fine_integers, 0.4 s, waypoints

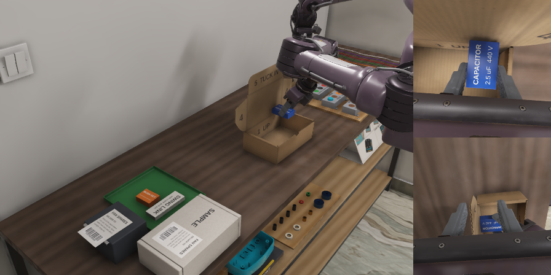R 546 -257 205, 0 0 -100, -100 8 0, 46. L 522 -147 107, 47 -4 -88, -8 -100 0, 44. Base. Camera -81 1070 823, 53 -66 -53, -78 -62 -1
54603,-25694,20522,21259,-23127,-39,4625,52173,-14716,10702,30225,-1231,7637,4412,0,0,0

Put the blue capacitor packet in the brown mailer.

54573,-25695,20540,21253,-23120,-21,4625,52160,-14673,8198,30231,-1234,7643,4213,4,-5,-3
